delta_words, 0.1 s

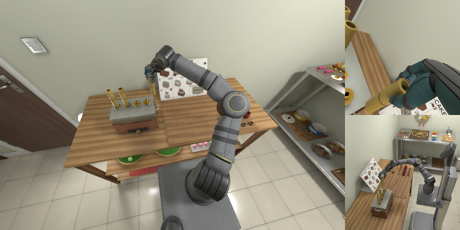R -122 384 556, -10 99 11, -62 -15 77, 23, tips 12 20 105, 21 56 106, 6 57 105. Base. Camera 710, 0 79 62, 100 0 0

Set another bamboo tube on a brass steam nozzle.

R left 59 up 15 near 33 ccw 6 close 15t501508498i499496499m500497499 B500500500
